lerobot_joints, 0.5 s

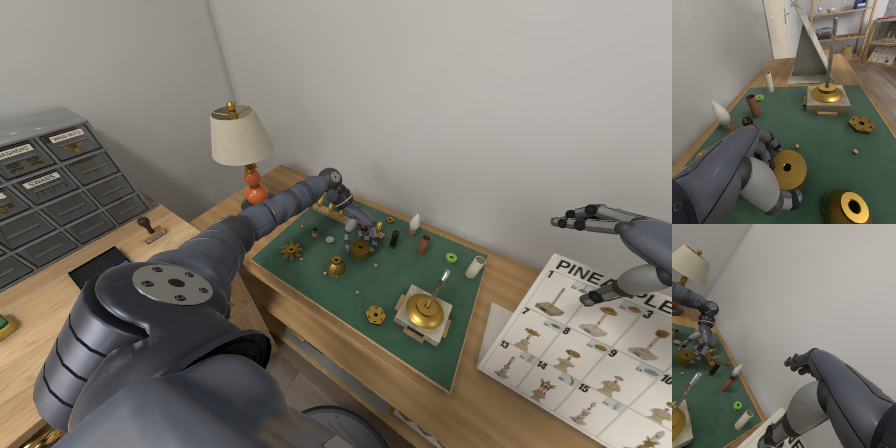R joints 72 60 -60 129 62 -46 31, 503 -93 326, 36 35 -87, 61 61 50, 96, tips 15 -12 123, 21 106 124, 4 106 125, -13 107 122, -28 104 102. L joints 40 44 -34 68 99 -85 -43, 518 284 48, -40 -26 -88, -54 84 0, 36, tips 15 -12 124, 15 -82 125, 6 -43 73, -10 -40 65, -21 -39 59. Torso joints 659. Base. Camera 113 51 613, 55 44 -71, 63 -78 0
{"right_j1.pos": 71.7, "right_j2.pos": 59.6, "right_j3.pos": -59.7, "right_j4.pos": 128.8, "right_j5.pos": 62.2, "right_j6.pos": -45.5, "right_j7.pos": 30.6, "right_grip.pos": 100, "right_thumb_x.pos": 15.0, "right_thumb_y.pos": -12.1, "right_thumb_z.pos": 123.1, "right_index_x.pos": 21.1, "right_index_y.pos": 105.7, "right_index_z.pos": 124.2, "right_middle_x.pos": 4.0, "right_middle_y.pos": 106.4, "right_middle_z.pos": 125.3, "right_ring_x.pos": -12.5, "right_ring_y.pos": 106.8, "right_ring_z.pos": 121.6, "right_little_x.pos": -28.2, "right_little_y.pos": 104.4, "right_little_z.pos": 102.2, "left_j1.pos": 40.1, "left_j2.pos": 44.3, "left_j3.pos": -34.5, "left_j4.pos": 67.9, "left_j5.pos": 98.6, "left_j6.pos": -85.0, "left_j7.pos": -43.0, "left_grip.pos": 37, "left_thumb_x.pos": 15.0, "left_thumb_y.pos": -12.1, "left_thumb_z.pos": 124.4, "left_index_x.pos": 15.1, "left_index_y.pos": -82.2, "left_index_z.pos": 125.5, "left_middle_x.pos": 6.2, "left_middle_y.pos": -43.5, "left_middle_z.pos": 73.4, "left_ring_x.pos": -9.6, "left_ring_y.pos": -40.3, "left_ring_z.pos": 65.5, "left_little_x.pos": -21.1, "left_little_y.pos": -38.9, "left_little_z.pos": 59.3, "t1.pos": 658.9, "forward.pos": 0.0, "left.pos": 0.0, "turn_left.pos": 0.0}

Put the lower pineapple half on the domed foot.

{"right_j1.pos": 71.7, "right_j2.pos": 59.7, "right_j3.pos": -59.6, "right_j4.pos": 128.9, "right_j5.pos": 62.2, "right_j6.pos": -45.5, "right_j7.pos": 30.7, "right_grip.pos": 100, "right_thumb_x.pos": 14.9, "right_thumb_y.pos": -12.0, "right_thumb_z.pos": 123.1, "right_index_x.pos": 21.1, "right_index_y.pos": 105.6, "right_index_z.pos": 124.3, "right_middle_x.pos": 3.9, "right_middle_y.pos": 106.3, "right_middle_z.pos": 125.3, "right_ring_x.pos": -12.6, "right_ring_y.pos": 106.7, "right_ring_z.pos": 121.6, "right_little_x.pos": -28.2, "right_little_y.pos": 104.3, "right_little_z.pos": 102.2, "left_j1.pos": 40.4, "left_j2.pos": 45.0, "left_j3.pos": -34.1, "left_j4.pos": 69.6, "left_j5.pos": 98.9, "left_j6.pos": -85.4, "left_j7.pos": -41.2, "left_grip.pos": 20, "left_thumb_x.pos": 16.1, "left_thumb_y.pos": -31.9, "left_thumb_z.pos": 121.4, "left_index_x.pos": 16.7, "left_index_y.pos": -63.6, "left_index_z.pos": 122.5, "left_middle_x.pos": 6.2, "left_middle_y.pos": -43.5, "left_middle_z.pos": 67.4, "left_ring_x.pos": -9.5, "left_ring_y.pos": -40.2, "left_ring_z.pos": 60.0, "left_little_x.pos": -20.0, "left_little_y.pos": -39.9, "left_little_z.pos": 54.5, "t1.pos": 659.0, "forward.pos": 0.0, "left.pos": 0.0, "turn_left.pos": 0.0}
